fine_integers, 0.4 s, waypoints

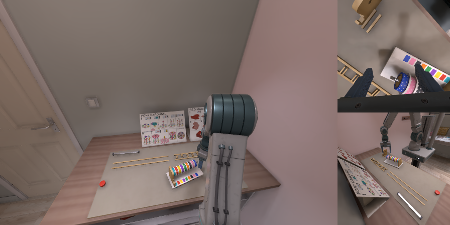R 423 -157 125, 0 0 -100, -72 70 0, 78. Base. Camera 12 134 739, 85 -16 -50, -18 -98 0
42328,-15667,12472,12254,-28904,-51,7791,0,0,0

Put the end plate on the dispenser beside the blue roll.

40803,-18438,12472,1871,-31317,29,7791,-27,-1,1
